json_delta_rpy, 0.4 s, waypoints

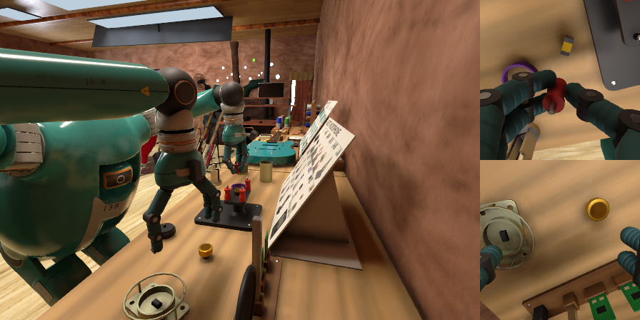R 476 -225 104, 1 4 -100, 46 89 4, 103, tips 0 -60 145, 12 60 147, -12 60 146. L 475 133 108, 2 6 -100, -40 -92 -7, 6, tips 0 12 145, 12 -11 147, -12 -12 146. Base. Camera 657 -566 328, -22 94 -26, 97 23 -1

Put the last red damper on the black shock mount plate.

{"right": {"position": {"x": -21.4, "y": -76.1, "z": -22.4}, "rotation": {"roll": -1.6, "pitch": 0.3, "yaw": 6.1}, "thumb": {"thumb_x": 0.0, "thumb_y": -0.6, "thumb_z": -0.1}, "index": {"index_x": 0.0, "index_y": 0.7, "index_z": -0.1}, "middle": {"middle_x": 0.0, "middle_y": 0.7, "middle_z": -0.1}}, "left": {"position": {"x": 12.5, "y": -79.7, "z": 1.7}, "rotation": {"roll": 0.1, "pitch": -0.3, "yaw": 9.7}, "grip": 0.00, "thumb": {"thumb_x": 0.0, "thumb_y": -7.8, "thumb_z": -3.0}, "index": {"index_x": 0.0, "index_y": 6.3, "index_z": -2.2}, "middle": {"middle_x": 0.0, "middle_y": 6.3, "middle_z": -2.2}}}
